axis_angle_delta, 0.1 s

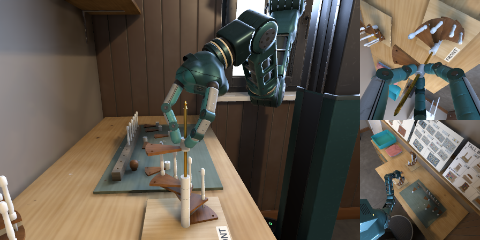R 451 434 201, 29 39 -87, -96 16 -25, 15, tips 0 -15 153, 15 9 152, -13 7 153. Base. Camera 473 779 337, -3 -96 -28, -100 3 -1

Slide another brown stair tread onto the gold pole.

position: -0.1 0.0 -3.2; rotation: 0.47 -0.24 -0.85 3.0; gripper: 0.0; thumb: 0.0 0.4 -0.1; index: -0.3 -0.2 -0.1; middle: 0.4 -0.3 -0.2
base: 0.0 0.0 0.0
